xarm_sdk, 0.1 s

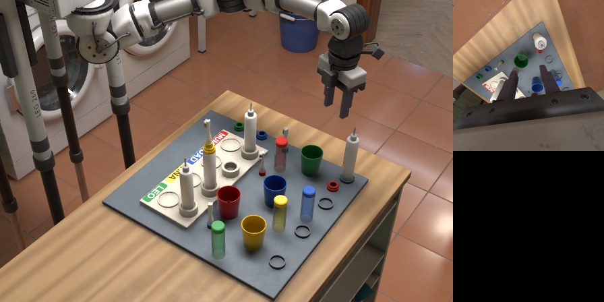R 841 166 231, -1 -1 -100, 94 -35 -1, 44. Base. Camera 1347 -955 1151, -45 61 -66, 81 59 -1
arm.set_servo_cartesian([840.7, 165.8, 230.6, -179.5, 0.6, 69.5])
arm.set_gripper_position(343)
base.move(0.0, 0.0, 0.0)

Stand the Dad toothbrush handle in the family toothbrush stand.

arm.set_servo_cartesian([880.0, 178.5, 213.4, -179.8, 0.0, 69.5])
base.move(-0.1, 0.2, 0.0)
